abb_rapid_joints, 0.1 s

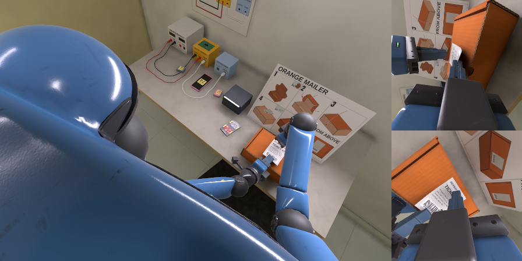R joints -24 26 76 -5 -92 -46, 593 -6 937, 21 0 -98, 92 -35 19, 0. L joints -41 -11 95 -63 -33 -17, 498 -4 920, 93 -16 -34, -34 1 -94, 0. Torso joints 767. Base. Camera 79 44 1675, 36 33 -87, 67 -74 0
T_ROB_R: MoveAbsJ [-24.2,26.3,76.4,-5.0,-91.8,-45.9], vmax, fine, tool0;
T_ROB_R: g_MoveTo 0.0;
T_ROB_L: MoveAbsJ [-40.9,-10.8,94.5,-63.0,-32.9,-16.8], vmax, fine, tool0;
T_ROB_L: g_MoveTo 0.2;
Set_torso [766.6];
Set_base [0.0,0.0,0.0];

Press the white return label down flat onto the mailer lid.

T_ROB_R: MoveAbsJ [-24.2,26.2,76.5,-4.9,-91.8,-46.0], vmax, fine, tool0;
T_ROB_L: MoveAbsJ [-40.9,-10.9,94.6,-62.7,-32.8,-17.1], vmax, fine, tool0;
T_ROB_L: g_MoveTo 0.3;
Set_base [0.1,0.1,0.0];
